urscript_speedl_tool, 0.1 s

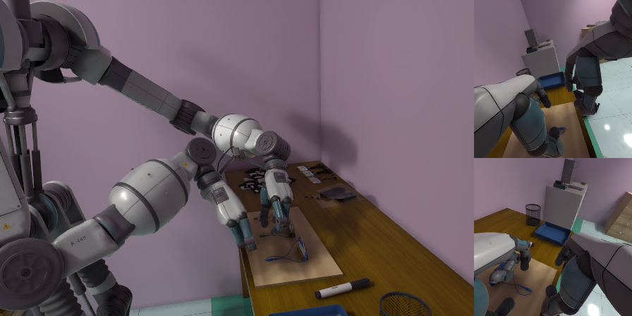R -6 442 746, 33 94 12, 21 6 -98, 30, tips 24 24 135, 24 93 136, 9 55 93. L 51 448 796, -24 94 -23, -31 15 94, 30, tips 24 -24 134, 24 -93 136, 9 -54 93. Base. Camera 535, -2 28 96, 100 8 0

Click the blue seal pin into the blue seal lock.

speedl(in_tool([-0.024, 0.051, -0.062, 0.01, 0.04, -0.63]), a=5) # right
rq_move(190) # right
set_thumb([0.000, 0.000, 0.000]) # right
set_index([0.000, 0.000, 0.000]) # right
set_middle([0.000, 0.000, 0.000]) # right
speedl(in_tool([0.039, 0.104, -0.066, 0.11, -0.05, -0.21]), a=5) # left
rq_move(189) # left
set_thumb([0.000, 0.000, 0.000]) # left
set_index([0.000, 0.000, 0.000]) # left
set_middle([0.000, 0.000, 0.000]) # left
set_base([0.000, 0.000, 0.00])
